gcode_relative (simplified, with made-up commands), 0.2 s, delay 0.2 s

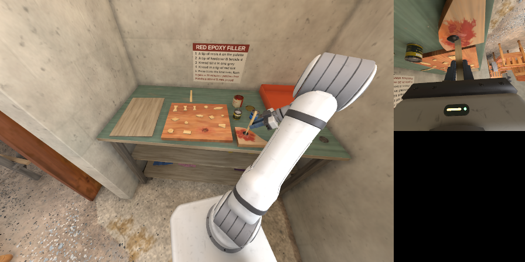R 452 -276 114, 35 62 -70, -87 49 0, 16. Base. Camera 2 133 627, 67 -14 -73, -21 -98 0

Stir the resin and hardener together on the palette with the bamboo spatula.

G91 G1 X4.0 Y-1.4 Z1.0 A-0.5 B0.1 C-0.1 S7.2
